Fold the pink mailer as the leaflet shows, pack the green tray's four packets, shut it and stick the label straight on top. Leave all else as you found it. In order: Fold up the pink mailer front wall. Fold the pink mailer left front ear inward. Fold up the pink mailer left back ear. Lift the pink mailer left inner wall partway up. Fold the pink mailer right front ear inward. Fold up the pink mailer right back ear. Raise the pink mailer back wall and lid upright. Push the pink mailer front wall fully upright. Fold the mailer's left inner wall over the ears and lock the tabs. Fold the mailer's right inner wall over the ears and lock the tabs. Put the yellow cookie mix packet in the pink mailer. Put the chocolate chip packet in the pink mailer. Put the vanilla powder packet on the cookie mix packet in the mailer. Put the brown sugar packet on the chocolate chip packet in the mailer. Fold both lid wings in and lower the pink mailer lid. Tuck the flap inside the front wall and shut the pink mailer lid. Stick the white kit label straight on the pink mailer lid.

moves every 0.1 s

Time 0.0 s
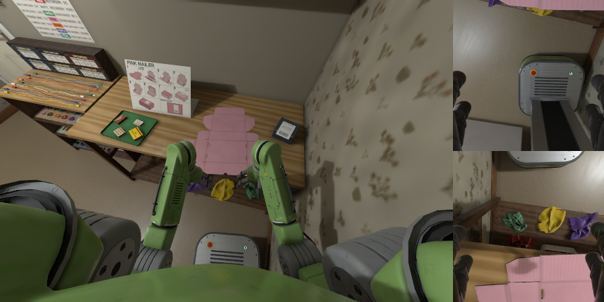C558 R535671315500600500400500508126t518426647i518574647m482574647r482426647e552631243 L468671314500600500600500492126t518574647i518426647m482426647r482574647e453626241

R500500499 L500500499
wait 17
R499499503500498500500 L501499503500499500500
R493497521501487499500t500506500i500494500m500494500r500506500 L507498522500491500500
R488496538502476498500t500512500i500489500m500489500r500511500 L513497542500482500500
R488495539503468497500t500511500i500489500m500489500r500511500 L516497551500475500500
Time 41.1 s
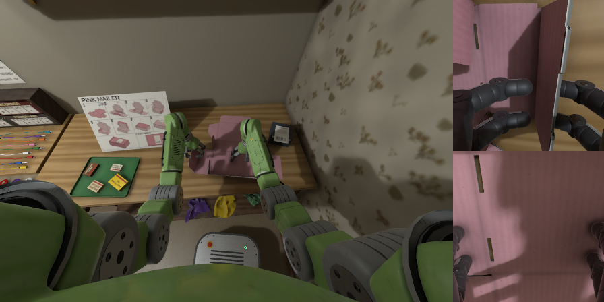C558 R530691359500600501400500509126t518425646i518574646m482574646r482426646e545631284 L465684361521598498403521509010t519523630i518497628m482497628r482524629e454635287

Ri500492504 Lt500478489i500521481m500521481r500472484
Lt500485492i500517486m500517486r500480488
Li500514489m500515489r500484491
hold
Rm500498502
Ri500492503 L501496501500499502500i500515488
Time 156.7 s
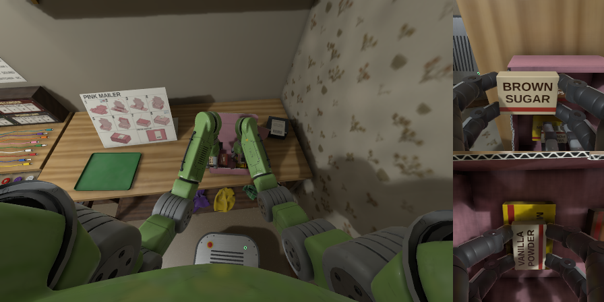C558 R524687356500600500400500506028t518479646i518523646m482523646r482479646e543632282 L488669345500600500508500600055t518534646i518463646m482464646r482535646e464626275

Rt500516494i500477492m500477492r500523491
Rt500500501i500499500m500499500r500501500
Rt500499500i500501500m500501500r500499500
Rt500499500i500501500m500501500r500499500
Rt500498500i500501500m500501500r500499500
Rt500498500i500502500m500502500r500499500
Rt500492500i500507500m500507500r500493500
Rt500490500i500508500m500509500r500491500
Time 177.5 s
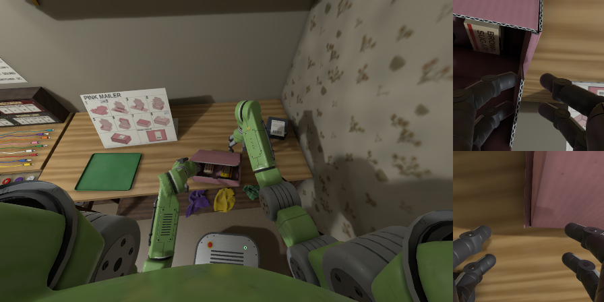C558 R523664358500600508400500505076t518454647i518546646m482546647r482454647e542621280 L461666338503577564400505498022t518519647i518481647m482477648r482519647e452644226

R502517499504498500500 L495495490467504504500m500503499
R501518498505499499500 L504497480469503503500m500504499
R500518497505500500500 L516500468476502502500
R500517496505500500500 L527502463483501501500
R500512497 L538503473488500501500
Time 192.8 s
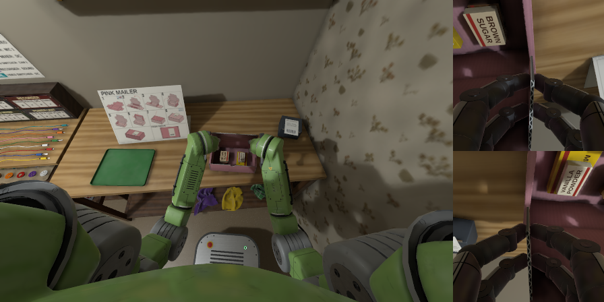C558 R541658357503580560400505499000t519494646i518507646m482508646r482495646e551639250 L486658362507580559402494519000t518509645i518496645m482496645r482508646e458640258

Rt500529480i500460470m500461471r500538470 Li500536472m500536472
R499498500498502502500i500461471 L501497500498497499500r500460471
R497495502496507504500t500528481m500462472r500537471 L503495502495493497500
R497494505494510505500r500537472 L504494505493490496500
R496494506493511506500t500528482 L504494505493489495500
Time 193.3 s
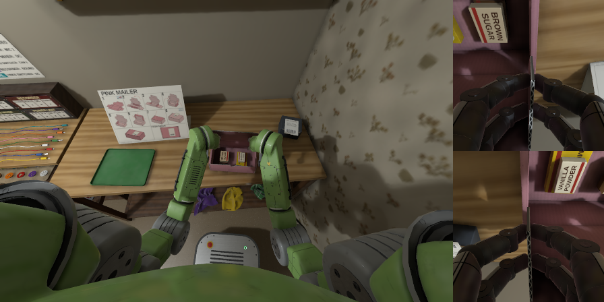C558 R540657358504583555400501507000t519495645i518507646m482508645r482495645e550637255 L486657363504583555401499510000t518509644i518496645m482496645r482508646e460638263

R496494506494512506500 L504494505493489495500
R496494505494512505500 L505494505493489496500
R497498500499508503500 L504498500498492497500
R498504493508504501500 L501504492507496498500
R498510486514501500500 L500509485514499498500
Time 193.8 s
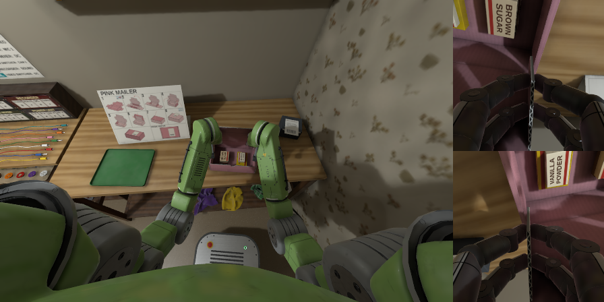C558 R539657359507585551403494523000t519495646i518507646m482507645r482495645e549636258 L488656363502585552400505494000t518509644i518496645m482496645r482508646e462637265

R498511484516500499500 L499511483516500498500
R498512486517500499500 L499512485517500498500
R499513488517500499500 L500513488517500499500
R499514490516500499500 L500514490516500499500
R499514490516500499500 L500514491516500499500
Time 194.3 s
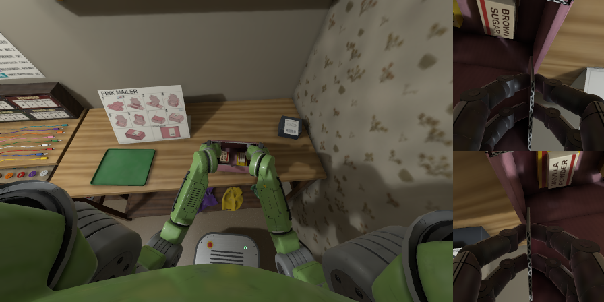C558 R539662354509567574403490521000t519495646i518507646m482507645r482495645e554642237 L487662358503567574401509496000t518508644i518496645m482496645r482508646e454643246

R499515490517500499500 L499515490516500498500
R499515491517500499500 L499515491517501498500
R499516492516500499500 L499516492517501499500
R499516493516500498500 L499516493516500499500
R499513495512500499500 L501513494512500499500
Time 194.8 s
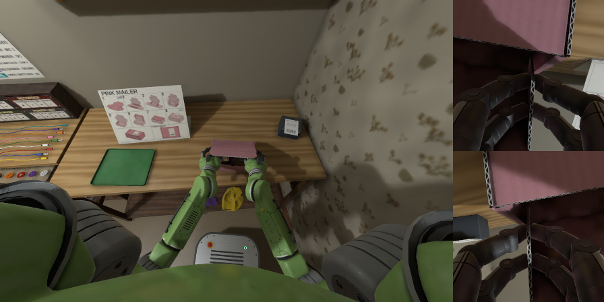C558 R538670351510543590402487518000t519495646i518507646m482508645r482495645e560643223 L487669355505542590401512499000t518509644i518496645m482495645r482507646e446644232

R499506497506499500500 L501506496506501499500
R499502499
L501500499
Rt500527483i500463473m500464474r500536473
Rt500514493i500480490m500481490r500519490
Rt500499500i500499500m500499500r500501500
Ri500501500m500501500r500499500
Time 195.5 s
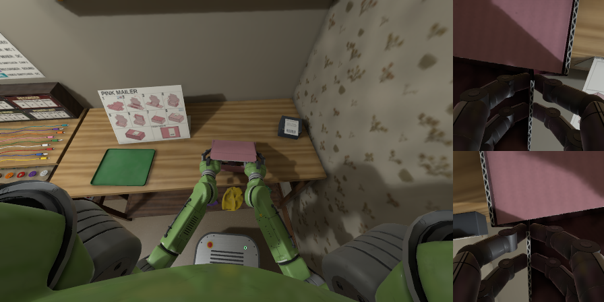C558 R538671350510538592402486516000t518493646i518508646m482508646r482493646e561643221 L487671354506537593401513501000t518508644i518496645m482496645r482508646e444644230

Rt500499500i500502500m500502500r500499500
Rt500499499i500502499m500502499r500499499
Rt500498499i500503499m500504499r500498499
Rt500490500i500509500m500511500r500490499
Rt500482500i500514501m500520501r500482500
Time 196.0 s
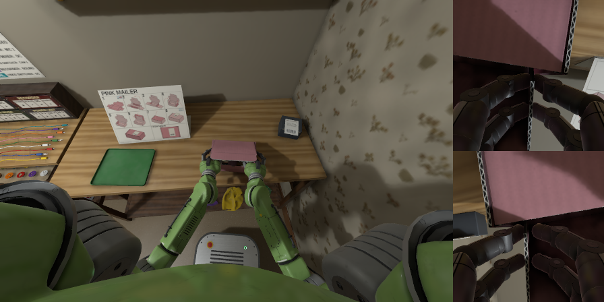C558 R538671350510538592402486516009t518489645i518514646m482513645r482487646e561643221 L487671354506537593401513501000t518508644i518496645m482495645r482508646e444644230

Rt501474500i500518501m500527501r500479500
Rt501467500i500519501m500533500r500480501
Rt501464499i500520501m500536498r500482501
Rt500478499i500519500m500534495r500483500
Rt500496501m500526495r500488500
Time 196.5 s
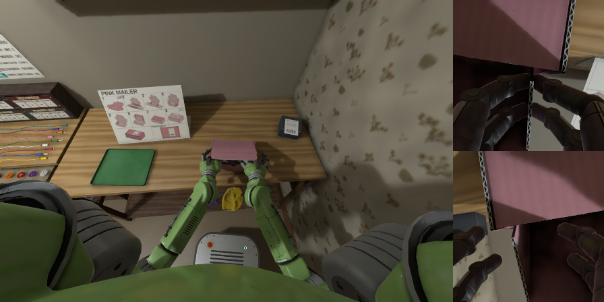C558 R538672350510538592402486516079t518447644i518541647m482556644r482459647e560643221 L487671354506537593401513501000t518508644i518496645m482495645r482507646e444644230

Rt500505502
R501497497500498497500t500507502m500508499
R504496493500495492500m500501501
R504493484500495492500m500496503 Li500535474
R501489472m500488504
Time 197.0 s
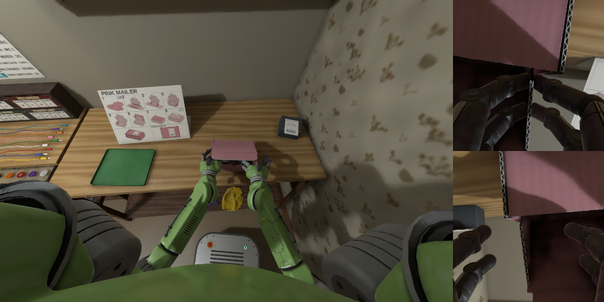C558 R539669345508537592401495510076t518454647i518546647m482564643r482454647e562642217 L487671354506537593401513501000t518508644i518496645m482495645r482507646e444644230

R498487465m500483504
R497487463m500485502
R510490473m500490501
R529496486499500500500
R540500498495501500500
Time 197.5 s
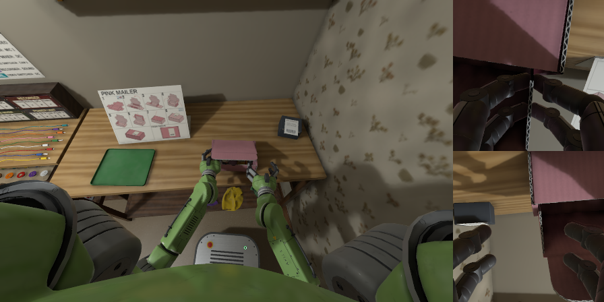C558 R546665332508539592401495510076t518454647i518546647m482547646r482454647e567636204 L487671355506537593401513501000t518508644i518496645m482495645r482507646e444644231

R540500504490501500500
R537498508486500501500m500499500
R530495514481499501500
R522491521476498501500
R516488527471497501500e499506579 Le500501500
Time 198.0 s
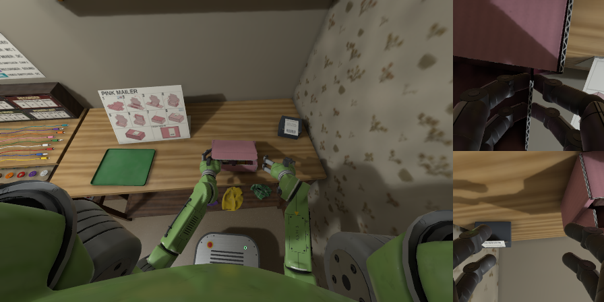C558 R563663339506567574401497510076t518454647i518546647m482546646r482454647e551638214 L487671355506537593401513501000t518508644i518496645m482495645r482507645e444644231

R510486532467498501500e508490596 Le500502500
R503482535465499501500e512475604 Le500502500
R496480535466499501500e510465603 Le500502500
R490481534468499501500
R476483529474499501500
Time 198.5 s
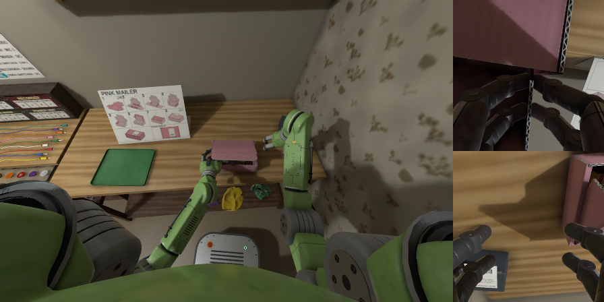C558 R562656356502597525400500508076t518454647i518546647m482546646r482454647e555625264 L487671354506538593401513501000t518508644i518496645m482495645r482507645e444645230

R460487523482500501500
R449493516489500501500
R445497511493500501500
R445502505496500500500
R446508500497500500500
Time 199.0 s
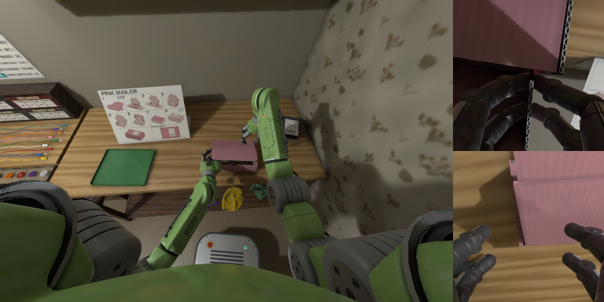C558 R538654362501600509400500508076t518454647i518546647m482546646r482454647e547614284 L487671354506537593401513501000t518508644i518496645m482495645r482507645e444645230

R456515497
R471519497
R486517497500500501500
hold
R500502499
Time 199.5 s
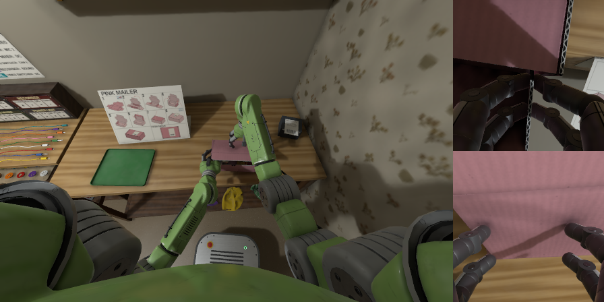C558 R524661362501600507400501508077t518453646i518546647m482546646r482454647e541617285 L487671354506537593401513501000t518508644i518496645m482495645r482507645e444645230

Rt500501500 L500499500
Lt501477486i500534475m500535474r500463473
Rt500502500 Lt500488494i500518490m500519489r500480489
L500499499500500500500t499500500i500501500m500501500r500499500
L500499499500500501500t500501500i500499500m500499500r500501500
L501499499t500501500i500499500m500499500r500501500
L501499499500500501500t500501499i500498499m500499499r500501499
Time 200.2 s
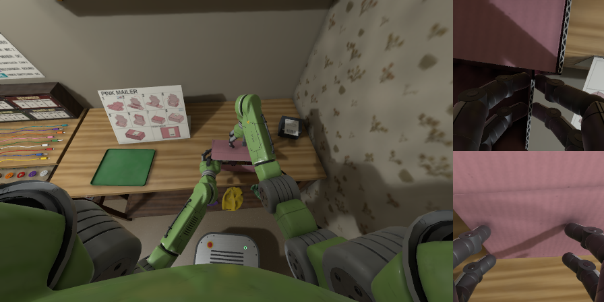C558 R524661362501600507400500508077t518453646i518546647m482546646r482454647e542617285 L487671354505537593401512501001t518511645i518494646m482493646r482509646e444645230

L501499499500500502500t500503499i500497499m500498499r500502499
R501501498t500502501 Lt501511501i500486501m500486501r500512500
L501499498500500501500t501520501i500481501m500477500r500520500
L500499498500500502500t501522501i500482501m500474500
Rt500502500 Lt501518501m500477500r500510501
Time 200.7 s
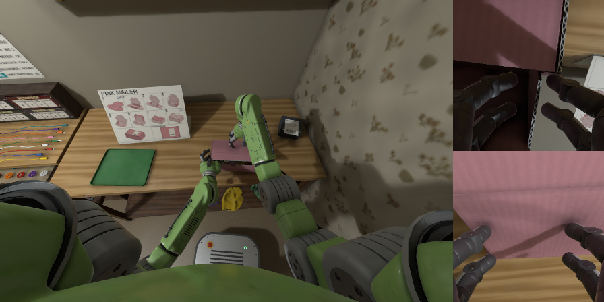C558 R524661362501600507400501508076t518454647i518546647m482546646r482454647e542617285 L487671354504538593400509501036t518530646i518478646m482475645r482526646e444645230

R501501498500500501500 L501499499500501501500t500502501i500494501m500484500r500503501
L501499499500501501500t500494501
Rt501502500 L501498498500500502500t500491500m500495500r500499500
Lt500495500m500499501
L501499498500500501500m500501502
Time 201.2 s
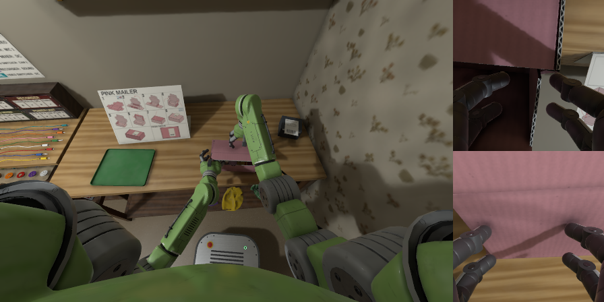C558 R524661362501600507400500508076t518454647i518546647m482546646r482454647e542617285 L487671353504538593400506502041t519529647i518472647m482462645r482528647e444645230

L500499499500500502500m500503502
L500496492m500505501
L500493482m500506500
L499491475m500507500
L499490473
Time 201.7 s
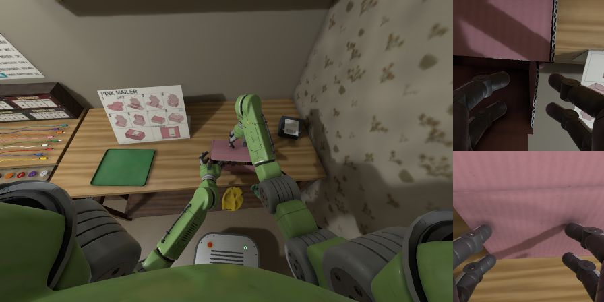C558 R524661361501600506400500508075t519455647i518546647m482546646r482454647e542617285 L487668347503538592400504502040t519528647i518472647m482468647r482528647e440643226

L499489473m500504500
L499490474
Rt500501499 L489493482
Rt500500499 L474497493
L461499502496500500500
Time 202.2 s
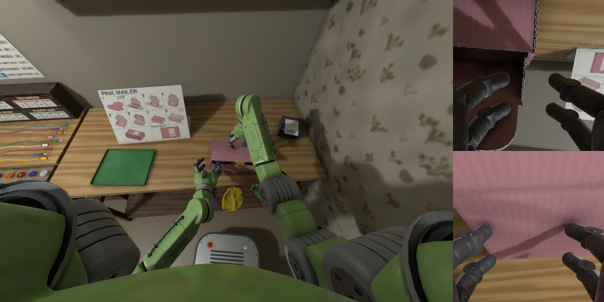C558 R524661361501600506400500508075t519455646i518546647m482546646r482454647e542617285 L482664337503538592400504502040t519528647i518472647m482472647r482528647e432639218

L456499508489500501500
L458497512481500502500
Rt499499501 L466496512474501502500
L478495508470503502500
R500500500 L487494504468503503500
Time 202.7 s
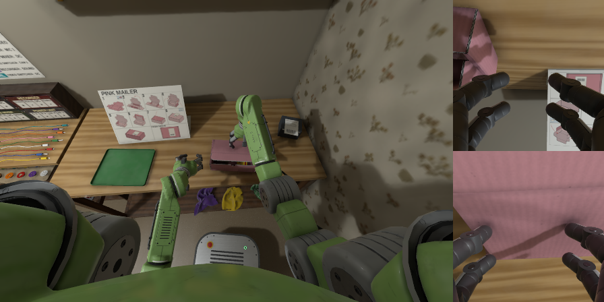C558 R524661362500600507400500508076t518454647i518546647m482546646r482454647e542617285 L462664342503569573400502503040t519528647i518472647m482472647r482528647e452641223

L494495498467502503500
L499496492466501503500
L507497481469501502500
Rt501500500 L516500468475500501500
L517503468483499501500
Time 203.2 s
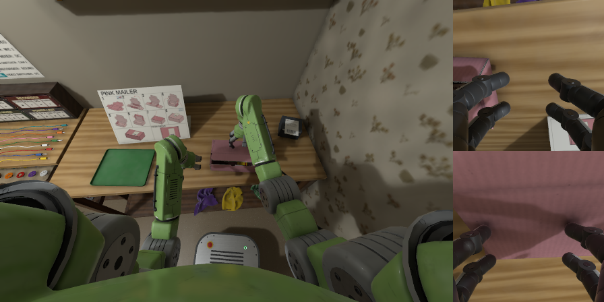C558 R524661361500600506400500508076t518454647i518546647m482546646r482454647e542617284 L463664333502596528400500505040t519528647i518472647m482472647r482528647e455640247

L510502482
hold
hold
hold
hold
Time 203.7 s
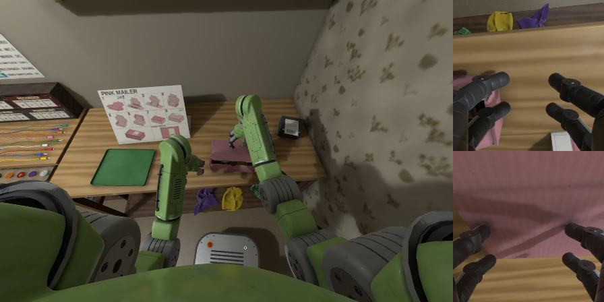C558 R524661361500600506400500508076t519454647i518546647m482546646r482454647e542617285 L465665329501598521400500505040t519528647i518472647m482472647r482528647e455639248

R501508500502499500500t500501500 Lt500497500i500503500m500504500r500497500
R501516501504498500500 Lt500495500i500506500m500506500r500495500
R501520499505498500500 Lt500495500r500495500
R501520499505499500500 Lt500495500i500506500m500506500r500495500
R501520498505500500500 Lt500495500i500505500r500495500
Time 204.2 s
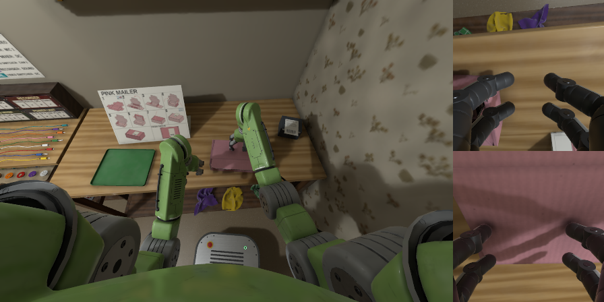C558 R524668362500599512400499506076t519454647i518547646m482546646r482454647e542622282 L465665329501598521400500504029t519523647i518478647m482478647r482523647e455638248

R500519498505500499500 L504500499499500500500t500496499i500507498m500507498r500494498
R500515498i500499500 L521500497497501500500t500487496i500519493m500519493r500481494
R500511499t500499500 L540500495495501500500t500499500i500501500m500501500r500499500
L549501494493501500500t500502501i500496502m500496502
R501506499i500500501 L551503495492501500500
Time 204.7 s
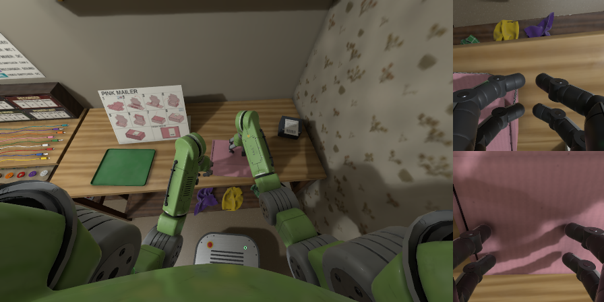C558 R524673363501599517400500506076t519454647i518546646m482546646r482454647e543626279 L479665328500599514400500506014t519516646i518486645m482486646r482515645e457637253

L550509497492501500500m500495501
L545514498491500500500i500498500
Rt499500500 L528516499492500500500
Ri500500502 L510516500495500499500
L501517500
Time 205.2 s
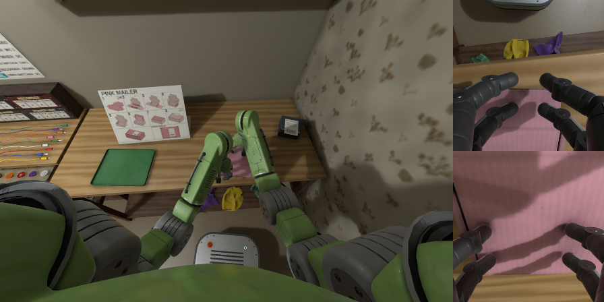C558 R524673363500599516400499506076t518454646i518546646m482546646r482454647e542626279 L496672326499600501400499506022t519519646i518481646m482481647r482519646e462636262

L499518500499500499500
L499519502
L500520504
L500515503
L499505500m500499501r500500501
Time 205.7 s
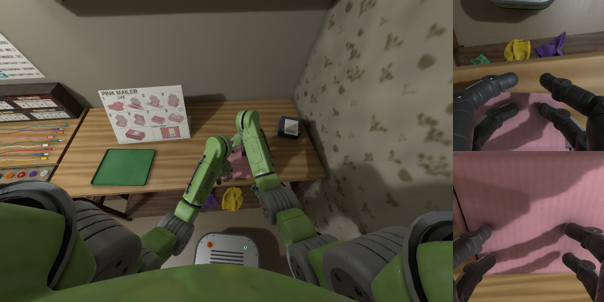C558 R524673363500599517400499506076t518454646i518546647m482546646r482454647e543626280 L497680328500600501400500506022t519519646i518481646m482482646r482519646e462640263

Rt501500500 L498488493500500500500
L498475486502500500500
L498475474505500500500m500498501r500502501
R501503499 L498481467507500500500m500500501r500501500
R500485502499501499500 L499490475m500501500
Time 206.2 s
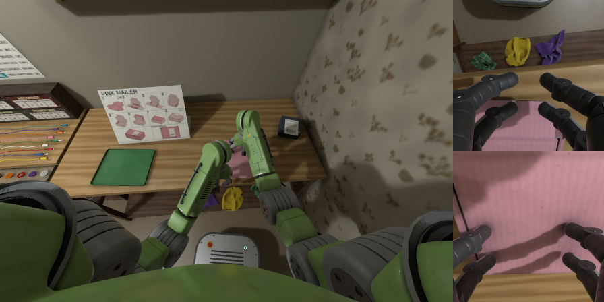C558 R524673363500599516400499505076t519454646i518546647m482546646r482454647e543625279 L496671318500600508400500506022t519519646i518481646m482480647r482519647e458639253

R499467508497501499500 L500496490501500500500m500501500
R493468526496500499500i500500499
R489486540494500500500
R487497544493500500500 Lr500499500
R488501541494500500500
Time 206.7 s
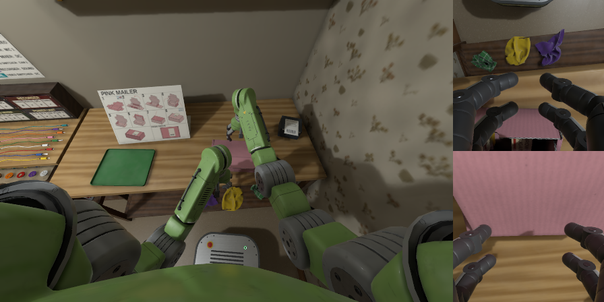C558 R520664377500600506400500506076t519454646i518546647m482546646r482454647e538611298 L496670315500600508400500506022t519519646i518481646m482481647r482520647e457638251

R490507533496500500500
R494518523498500501500 Le495482493
R496528515499500501500e498489514 Le496481494
R497531505
R498530495
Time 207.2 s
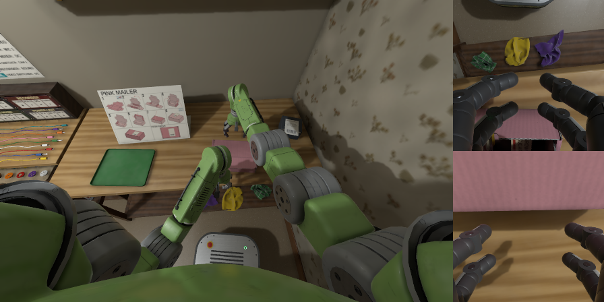C558 R517674388500600500400500506076t519454646i518546647m482546646r482454647e535598314 L496670314500600508400500506022t519519646i518481646m482481647r482519647e456633249

R499522493
R500510496
hold
hold
hold
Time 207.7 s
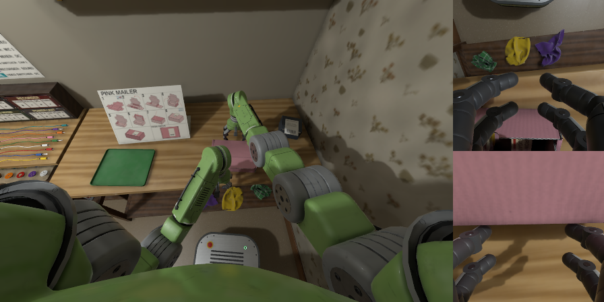C558 R516680387500600501400500506076t519454646i518546647m482546646r482454647e535600313 L496670315500600508400500506022t519519646i518481646m482481647r482519647e456634249

hold
hold
R501498497
hold
hold
hold
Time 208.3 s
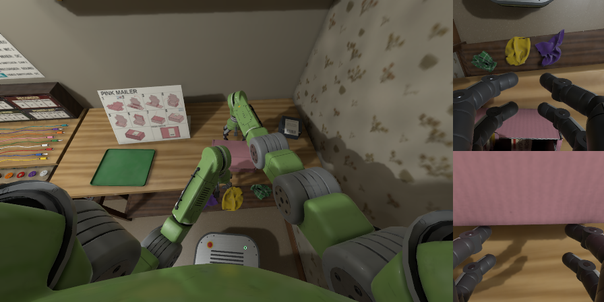C558 R517680386500600501400500506076t519454646i518546647m482546646r482454647e535601312 L496670315500600508400500506022t519519646i518481646m482481647r482519647e456634249

L512490506497500500500
Re500499501 L523481513494500500500e520478530
R501500499 L522481517494500500500e520475531
Re500495503 L514488517496500500500e515480524
L507495512498500500500e509490514
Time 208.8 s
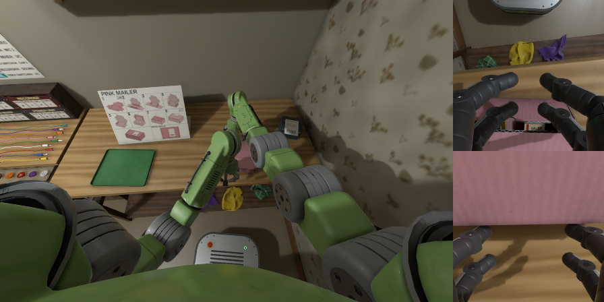C558 R516680386500600501400500506076t519454646i518546647m482546646r482454647e534600312 L504664321500600500400500506022t519519646i518481646m482481647r482519647e463625259

L502501505e503497506
L500506502e501501502
L500509502m500500499e500503502
L500511505e501504503
L500511508501500500500
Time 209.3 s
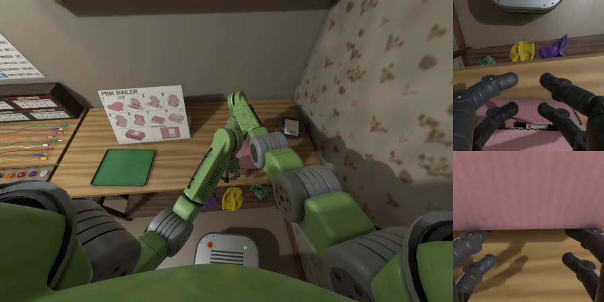C558 R517680387500600501400500506076t519454646i518546647m482546646r482454647e535600313 L504667324500600500400500506022t519519646i518481646m482482646r482519647e464625262

L501511512502500500500r500501500
L501511515504500500500
L500510517506499500500
L501508517507500499500m500499501
L501507517508500499500
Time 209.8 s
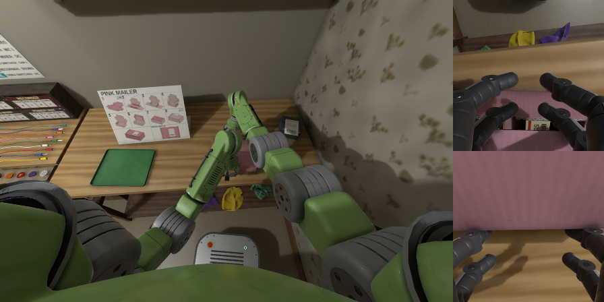C558 R517680387500600501400500506076t519454646i518546647m482546646r482454647e535600312 L505672330500600506400500506022t519519646i518481646m482481646r482519647e465629263

L500507516508500500500
L501505517506500500500
L501504517505500499500
Rt499500500 L500505512
L500508505
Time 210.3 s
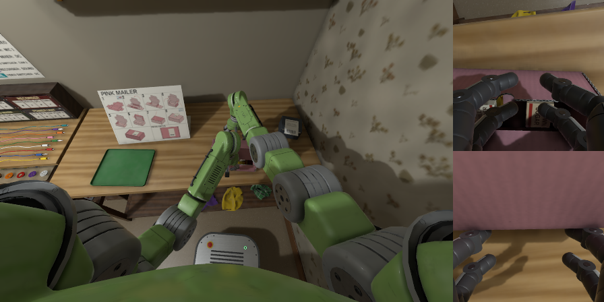C558 R517680387500600501400500506076t519454646i518546647m482546646r482454647e535600312 L505676340501599517400500507022t519519646i518481646m482481647r482519646e466632265

L500510501
L500509500
Rt501500500 L500506499
hold
Ri500499500
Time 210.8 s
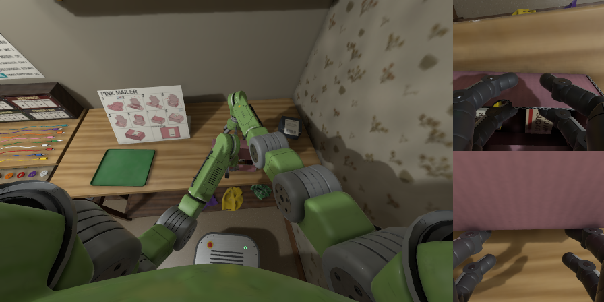C558 R517680387500600501400500506076t518454646i518546647m482546646r482454647e535601312 L505679340501598517400500507022t519519646i518481646m482481647r482519647e465633264

hold
R501496497
R502481498
R503464497 Lm500501499
R503459488
R503465477i500501500 L500500499501499500500r500499500
